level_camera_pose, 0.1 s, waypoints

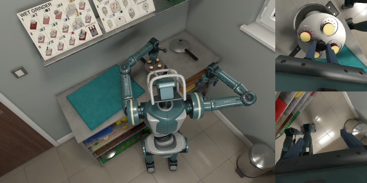R 447 1304 922, 0 100 0, 100 0 7, 110. L 52 1246 1140, 1 100 -1, -35 -1 -94, 28. Base. Camera 1498, -6 82 56, 100 7 0
R612826481500600500600500507110 L513811535501600499465499406028 B500500500

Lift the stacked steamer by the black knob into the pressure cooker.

R612826480500600500600500507110 L518821542501600499464499407000
